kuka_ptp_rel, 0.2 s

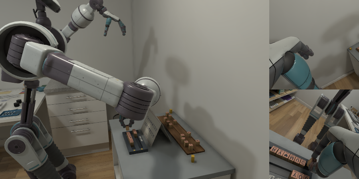R joints 82 34 -91 104 105 -91 -106, 454 -56 78, -4 1 -100, -100 8 4, 3, tips 21 42 153, 24 76 154, 9 56 79. L joints 18 89 37 123 91 -92 32, 480 462 584, 0 0 -100, -100 0 0, 119, tips 21 14 152, 30 -130 154, 6 -130 154. Torso joints 531. Base. Camera 278 -1092 619, 20 93 -30, 97 -22 -3

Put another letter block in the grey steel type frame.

R: PTP_REL {A1 -0.77, A2 -0.41, A3 0.10, A4 -1.67, A5 0.94, A6 -0.48, A7 -1.37}
R: GRIP(0.0)
L: PTP_REL {A1 0.03, A2 -0.05, A3 0.03, A4 0.02, A5 -0.01, A6 -0.06, A7 -0.01}
